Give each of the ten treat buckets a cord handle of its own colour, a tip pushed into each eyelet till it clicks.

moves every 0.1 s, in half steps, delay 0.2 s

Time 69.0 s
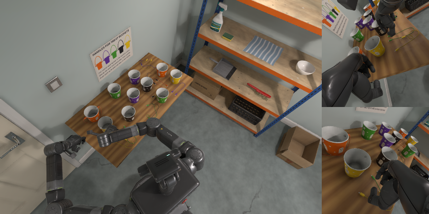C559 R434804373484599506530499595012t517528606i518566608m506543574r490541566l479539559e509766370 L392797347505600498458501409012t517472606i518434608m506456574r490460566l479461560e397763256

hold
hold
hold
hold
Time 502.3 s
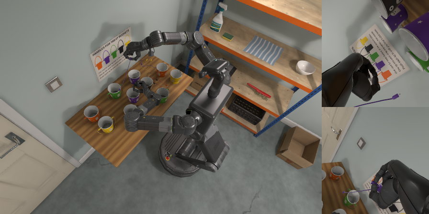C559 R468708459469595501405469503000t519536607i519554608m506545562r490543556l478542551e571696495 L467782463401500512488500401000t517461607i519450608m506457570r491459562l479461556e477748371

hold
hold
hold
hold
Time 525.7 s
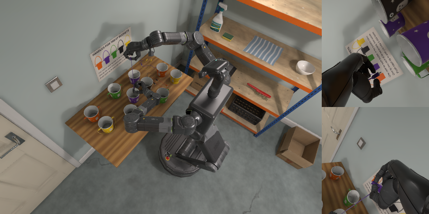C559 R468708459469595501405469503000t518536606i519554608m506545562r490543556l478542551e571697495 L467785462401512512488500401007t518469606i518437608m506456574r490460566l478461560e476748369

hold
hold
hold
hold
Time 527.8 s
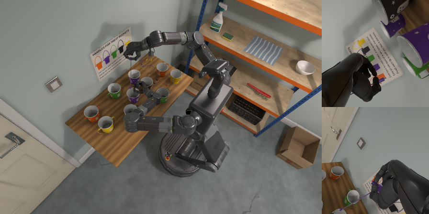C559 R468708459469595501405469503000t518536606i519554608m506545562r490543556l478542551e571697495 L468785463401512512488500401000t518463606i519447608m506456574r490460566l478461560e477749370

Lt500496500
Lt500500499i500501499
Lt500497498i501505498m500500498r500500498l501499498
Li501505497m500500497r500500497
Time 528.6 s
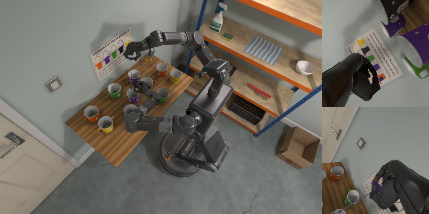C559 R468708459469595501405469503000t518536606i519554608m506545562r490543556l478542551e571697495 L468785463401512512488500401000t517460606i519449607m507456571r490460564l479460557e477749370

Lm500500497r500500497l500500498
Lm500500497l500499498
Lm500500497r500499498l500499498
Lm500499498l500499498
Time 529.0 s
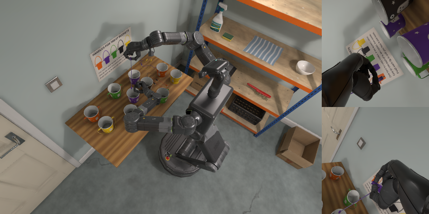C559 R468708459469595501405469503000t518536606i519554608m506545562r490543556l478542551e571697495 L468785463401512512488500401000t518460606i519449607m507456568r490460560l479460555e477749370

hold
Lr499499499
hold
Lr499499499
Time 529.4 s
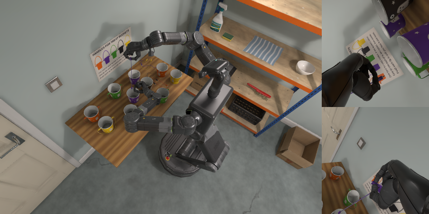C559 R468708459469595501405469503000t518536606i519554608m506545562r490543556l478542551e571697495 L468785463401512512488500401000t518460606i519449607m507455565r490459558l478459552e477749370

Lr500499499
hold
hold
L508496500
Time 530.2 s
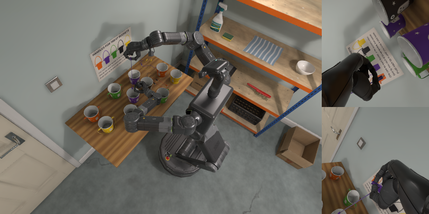C559 R468708459469595501405469503000t518536606i519554608m506545562r490543556l478542551e571697495 L469785463401512512488500401000t518460606i519449607m507455565r490458557l478459552e477749370

L520494500
L512496500
L506498500
hold
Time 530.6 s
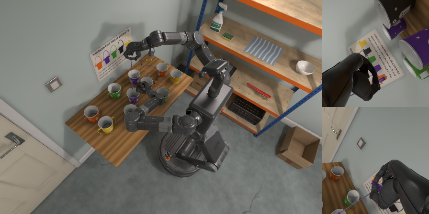C559 R468708459469595501405469503000t518536606i519554608m506545562r490543556l478542551e571697495 L473784462401512512488500401000t518460606i519449607m507455565r490458557l478459552e477750372

hold
hold
hold
Li500502499
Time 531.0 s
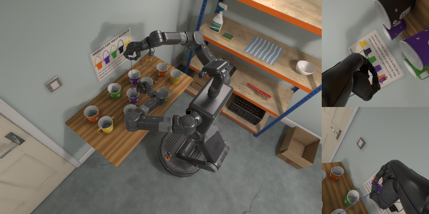C559 R468708459469595501405469503000t518536606i519554608m506545562r490543556l478542551e571697495 L473784462401512512488500401000t518460606i519449607m507455565r490458557l478459552e477750372

Lt514490500i499495504m500502507r500501502
Lt533478497i498457514m498495537r500504518l501503505
Lt542464487i502425502m496453560r497484552l499499531
Lt531456476i504422485m497397534r492433558l490467551
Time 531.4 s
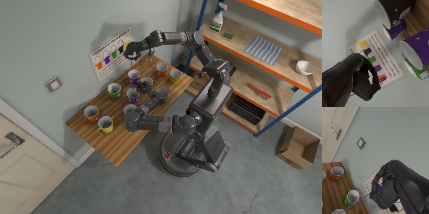C559 R468708459469595501405469503000t518536606i519554608m506545562r490543556l478542551e571697495 L473784462401512512488500401000t520459607i519448609m507456566r490458557l478459552e477750372

Lt509456469i508450477m497403504r492398523l481421531
Lt494469477i507480485m502443481r496417492l483423505
Lt497487486i505496495m502486490r500461481
Lt497497498i502509506m502501500r501492494l499488490
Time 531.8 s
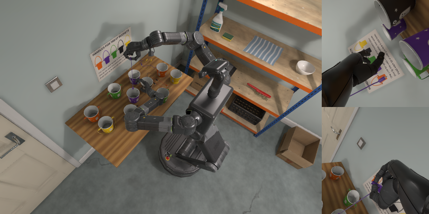C559 R468708459469595501405469503000t518536606i519554608m506545562r490543556l478542551e571697495 L473784462401512512488500401031t566412585i522363604m502368619r483399621l471427605e477750372

Lt502503502i499532514m501521510r501510506l500501500
Lt503505506i497548509m501544509r502534512l503519508
Lt503505505i498544497m500550502r503550505l505537507
Lt503505504i499528493m500536494r503543497l505538500
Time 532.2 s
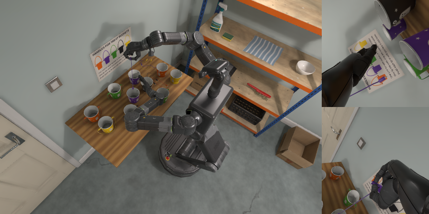C559 R468708459469595501405469503000t518536606i519554608m506545562r490543556l478542551e571697495 L473784462401512512488500401017t560398574i526371608m504360613r483363605l461382590e477750372

Lm500517494r502527491l504528493
Li499505499m500506497l502514494
Lm500504497l501507497
L502498500i500501499
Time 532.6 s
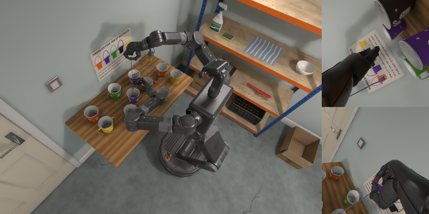C559 R468708459469595501405469503000t518536606i519554608m506545562r490543556l478542551e571697495 L473784462401512512488500401000t564404580i524418606m505413613r487419607l468427593e477750372

L494500500
L484504502
L470510503e500496492
L460516505
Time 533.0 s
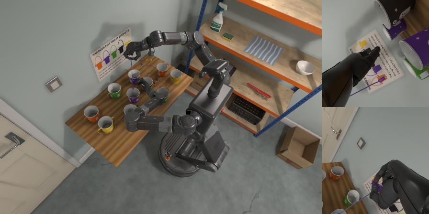C559 R468708459469595501405469503000t518536606i519554608m506545562r490543556l478542551e571697495 L472785462401512512488500401000t564405580i523419605m505416611r487422606l468432591e477750371

L452516505
L452516501
L460512493
L470510485
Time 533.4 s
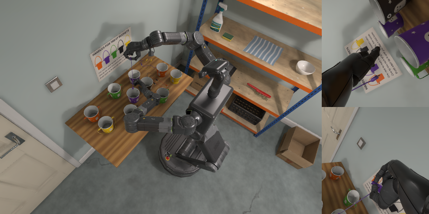C559 R468708459469595501405469503000t518536606i519554608m506545562r490543556l478542551e571697495 L465788463401512512488500401000t564405580i523419605m505416611r487422606l468432591e477750369

L482504478
L490500472
L496498476e500492476
L498498484
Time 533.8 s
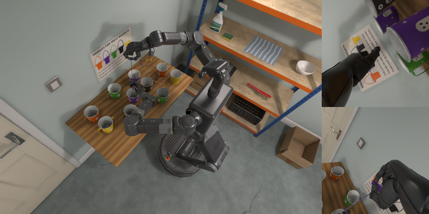C559 R468708459469595501405469503000t518536606i519554608m506545562r490543556l478542551e571697495 L458790460401512512488500401000t564405580i523419605m505416611r487422606l468432591e476750364

hold
L502498498
hold
hold
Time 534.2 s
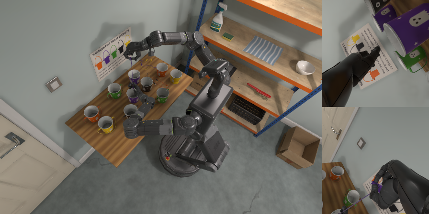C559 R468708459469595501405469503000t518536606i519554608m506545562r490543556l478542551e571697495 L457790457401512512488500401000t564405580i523419605m505416611r487422606l468432591e476749361

hold
hold
hold
Li499506497m500507497r500507497l501505497
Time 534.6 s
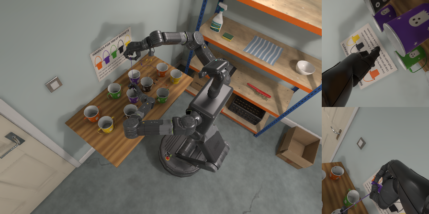C559 R468708459469595501405469503000t518536606i519554608m506545562r490543556l478542551e571697495 L457790457401512512488500401000t564405580i523419605m505416611r487422606l468432591e476749361

Li499513493m500515492r500514492l501510493
Li499513493m500514492r500513492l501510493
Li500512492m500513491r501512491l501509492
Li500510491m500511490r501510490l501508492
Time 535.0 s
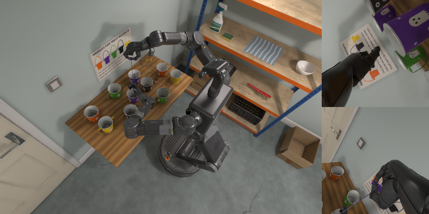C559 R468708459469595501405469503000t518536606i519554608m506545562r490543556l478542551e571697495 L457790457401512512488500401000t564405580i523426602m505423607r487429602l469437588e476749361

Li500508490m500510489r501509490l501507491
Li500507490m500508489r500507489l501505491
Li500506490m500506489r500506489l500504491
Li500506490m501506488r500506489l500504491
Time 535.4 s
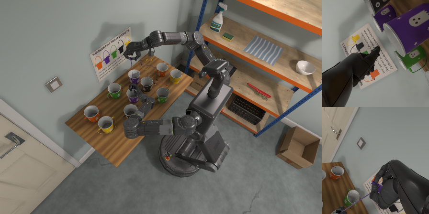C559 R468708459469595501405469503000t518536606i519554608m506545562r490543556l478542551e571697495 L457790457401512512488500401000t564405580i522440590m505439594r488443589l470448577e476749361

Li500506489m500507488r500506488l500504491
Li500505489m500506488r500505488l500504491
Li500500499m500500499r500500499l500500499
Lt499499500i500500501m500500501r500500501l500500501
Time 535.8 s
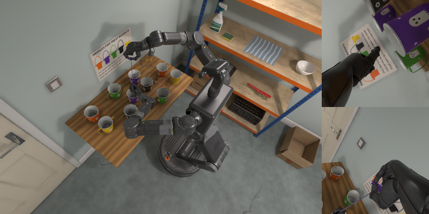C559 R468708459469595501405469503000t518536606i519554608m506545562r490543556l478542551e571697495 L457790457401512512488500401000t564405580i522449575m505449577r488452573l471454564e476749361

Lt497498499i500499500m500499500r500500501l500500501
Lt496498499i500500499m500500499r500500499l501500500
Lt495498499
Lt495498499i500500499m500500499r500500499
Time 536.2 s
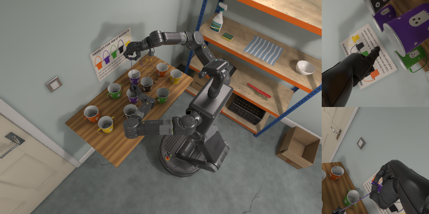C559 R468708459469595501405469503000t518536606i519554608m506545562r490543556l478542551e571697495 L457790457401512512488500401000t563404580i522449573m505449576r488453572l471455563e476749361

Lt495498499m500500498l499500499
hold
Lt497499499i500500498m500500498r500500499
hold
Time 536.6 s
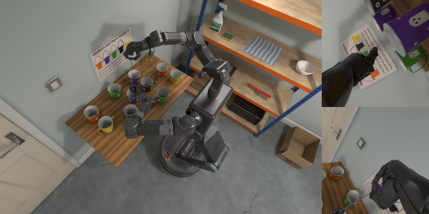C559 R468708459469595501405469503000t518536606i519554608m506545562r490543556l478542551e571697495 L457790457401512512488500401000t556401578i522449572m505449573r488453570l471454562e476749361

Lm500500498r500500499l500500499
Li500500499r500500499
Li500500499m500500498
Lr500500499
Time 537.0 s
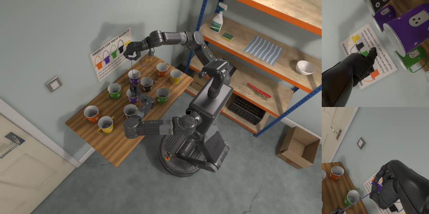C559 R468708459469595501405469503000t518536606i519554608m506545562r490543556l478542551e571697495 L457790457401512512488500401000t554400577i522449570m505449572r488453569l471454562e476749361

Li500500499m500500498r500500499l500500499
Li500500499r500500499
Li500500499m500500498r500500499
Li500500499r500500499
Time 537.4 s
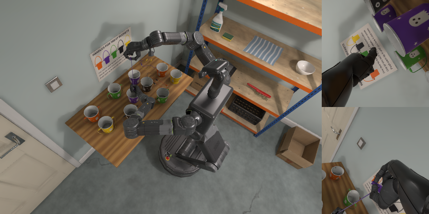C559 R468708459469595501405469503000t518536606i519554608m506545562r490543556l478542551e571697495 L457790457401512512488500401000t554400577i522449569m505449569r488453568l471454561e476749361

Li500500499r500500499
Li500500499m500500498r500500499l500500499
Li500500499r500500499
Li500500499r500500499
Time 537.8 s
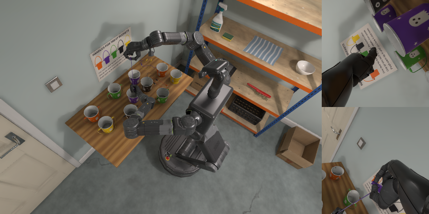C559 R468708459469595501405469503000t518536606i519554608m506545562r490543556l478542551e571697495 L457790457401512512488500401000t554400577i522449568m505449568r488453567l471454560e476749361

Li500500499m500500499r500500499
Li500500499m500500498r500500499
Li500500499r500500499l500500499
Li500500499r500500499
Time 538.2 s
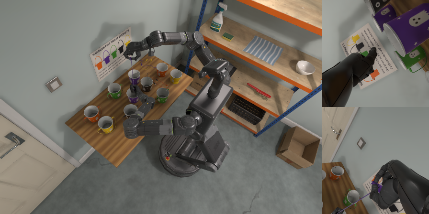C559 R468708459469595501405469503000t518536606i519554608m506545562r490543556l478542551e571697495 L457790457401512512488500401000t554400577i522449566m505449566r488453566l471454559e476749361

Lm500500498r500500499
Li500500499r500500499
Lr500500499
Li500500499m500500498r500500499
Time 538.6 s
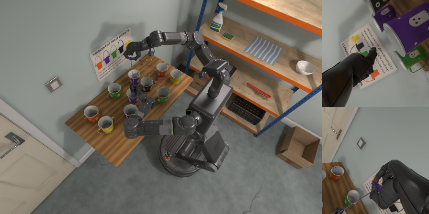C559 R468708459469595501405469503000t518536606i519554608m506545562r490543556l478542551e571697495 L457790457401512512488500401000t554400577i522449565m505450565r488453564l471454558e476749361

Lr500500499
Li500500499r500500499
Lm500500498r500500499
hold
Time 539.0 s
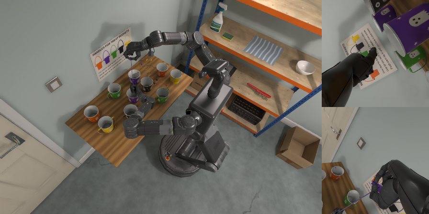C559 R468708459469595501405469503000t518536606i519554608m506545562r490543556l478542551e571697495 L457790457401512512488500401000t554400577i522449564m505451563r488453563l471454558e476749361

Li501500499r500500499
Lm500500498
Lr500500499
Li500500499
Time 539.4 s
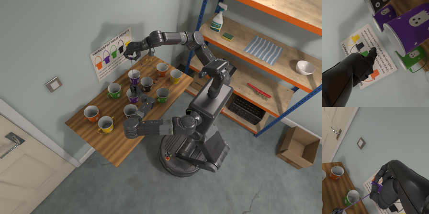C559 R468708459469595501405469503000t518536606i519554608m506545562r490543556l478542551e571697495 L457790457401512512488500401000t554400577i523449564m505452562r488453562l471454558e476749361

Lm500500498r500500499
hold
Li500500499r500500499
Lm500500498
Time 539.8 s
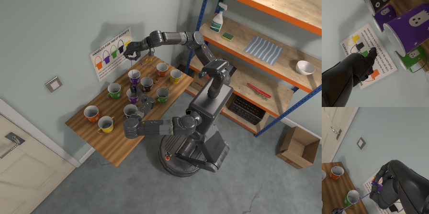C559 R468708459469595501405469503000t518536606i519554608m506545562r490543556l478542551e571697495 L457790457401512512488500401000t554400577i523450563m505452561r488453561l471454558e476749361

Li499503499m500502501r501503499l501503500
hold
Li498503499m500502501r501503499l502503499
Li499503499m500502501r501503499l502503499
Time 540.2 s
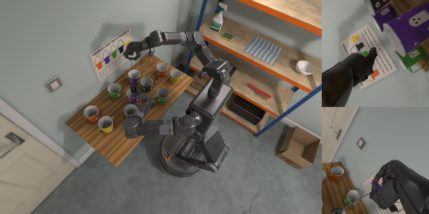C559 R468708459469595501405469503000t518536606i519554608m506545562r490543556l478542551e571697495 L457790457401512512488500401000t554400577i523451562m505454560r488454560l471455558e476749361

Li499503500m500502501r501503499
Lm500502501r501503499l502502499
Li500502501m500502501r500503499l502502499
Li500502501m500502501r500503499l502502499
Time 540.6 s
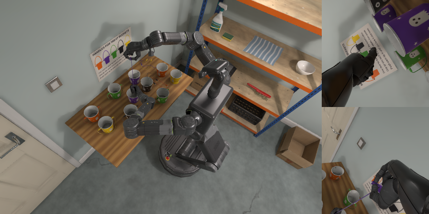C559 R468708459469595501405469503000t518536606i519554608m506545562r490543556l478542551e571697495 L457790457401512512488500401000t554400577i521456562m505457562r490458559l474460558e476749361

Lm500502502r500503500l501502499
Ll501502498
hold
hold
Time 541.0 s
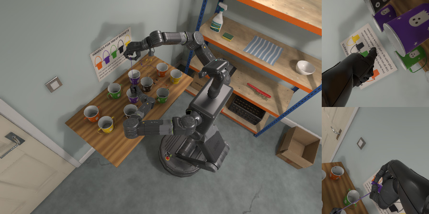C559 R468708459469595501405469503000t518536606i519554608m506545562r490543556l478542551e571697495 L457790457401512512488500401000t554400577i521458563m505459563r490462558l476462556e476749361

hold
hold
hold
hold
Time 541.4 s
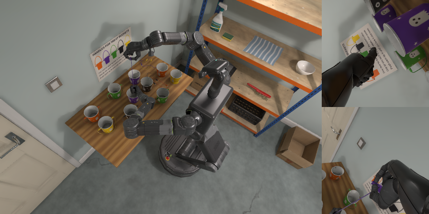C559 R468708459469595501405469503000t518536606i519554608m506545562r490543556l478542551e571697495 L457790457401512512488500401000t554400577i521458563m505460564r490463559l476463555e476749361

hold
hold
hold
hold
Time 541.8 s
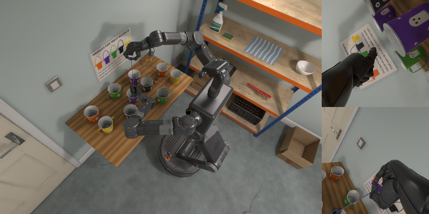C559 R468708459469595501405469503000t518536606i519554608m506545562r490543556l478542551e571697495 L457790457401512512488500401000t554400577i521458563m505460564r490463559l476463555e476749361

hold
hold
hold
hold
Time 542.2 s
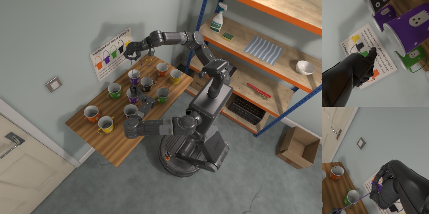C559 R468708459469595501405469503000t518536606i519554608m506545562r490543556l478542551e571697495 L457790457401512512488500401000t554400577i521458563m505460564r490463559l476463555e476749361

hold
hold
hold
hold
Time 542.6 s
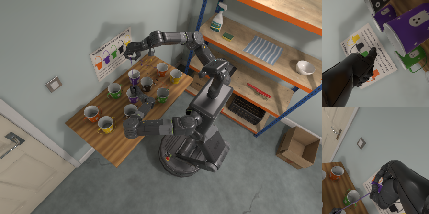C559 R468708459469595501405469503000t518536606i519554608m506545562r490543556l478542551e571697495 L457790457401512512488500401000t554400577i521458563m505460564r490463559l476463555e476749361

hold
hold
hold
hold
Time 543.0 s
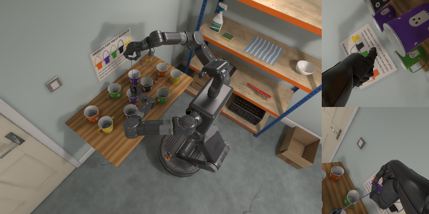C559 R468708459469595501405469503000t518536606i519554608m506545562r490543556l478542551e571697495 L457790457401512512488500401000t554400577i521458563m505460564r490463559l476463555e476749361

hold
hold
hold
hold
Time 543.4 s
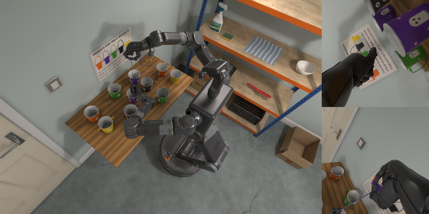C559 R468708459469595501405469503000t518536606i519554608m506545562r490543556l478542551e571697495 L457790457401512512488500401000t554400577i521458563m505460564r490463559l476463555e476749361

hold
hold
hold
hold
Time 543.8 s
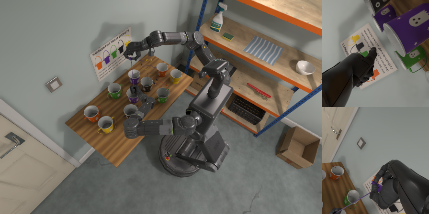C559 R468708459469595501405469503000t518536606i519554608m506545562r490543556l478542551e571697495 L457790457401512512488500401000t554400577i521458563m505460564r490463559l476463555e476749361

hold
hold
hold
hold
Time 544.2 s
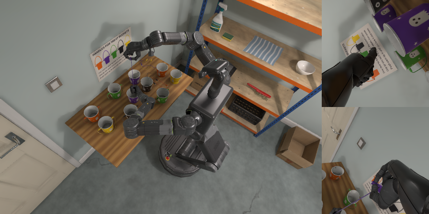C559 R468708459469595501405469503000t518536606i519554608m506545562r490543556l478542551e571697495 L457790457401512512488500401000t554400577i521458563m505460564r490463559l476463555e476749361

hold
hold
hold
hold
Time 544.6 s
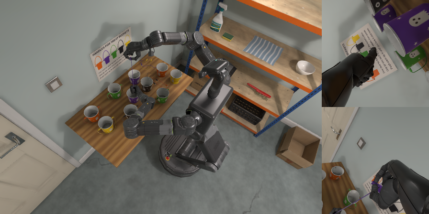C559 R468708459469595501405469503000t518536606i519554608m506545562r490543556l478542551e571697495 L457790457401512512488500401000t554400577i521458563m505460564r490463559l476463555e476749361

hold
Rt501513493
hold
hold
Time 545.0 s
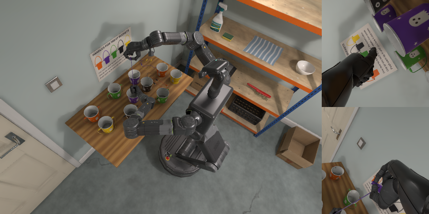C559 R468708459469595501405469503000t518536606i519554608m506545562r490543556l478542551e571697495 L457790457401512512488500401000t554400577i521458563m505460564r490463559l476463555e476749361

hold
hold
hold
hold
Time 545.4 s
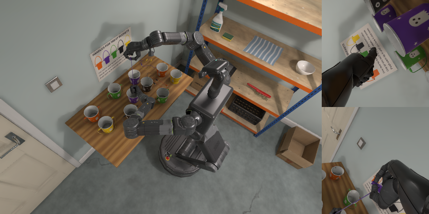C559 R468708459469595501405469503000t518536606i519554608m506545562r490543556l478542551e571697495 L457790457401512512488500401000t554400577i521458563m505460564r490463559l476463555e476749361

hold
hold
hold
hold
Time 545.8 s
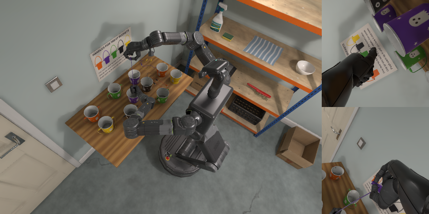C559 R468708459469595501405469503000t518536606i519554608m506545562r490543556l478542551e571697495 L457790457401512512488500401000t554400577i521458563m505460564r490463559l476463555e476749361

hold
hold
hold
hold
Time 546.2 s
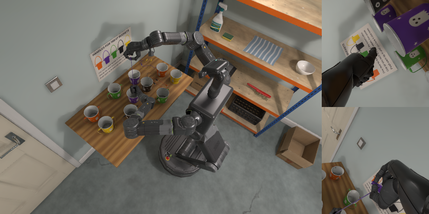C559 R468708459469595501405469503000t518536606i519554608m506545562r490543556l478542551e571697495 L457790457401512512488500401000t554400577i521458563m505460564r490463559l476463555e476749361

hold
hold
hold
hold
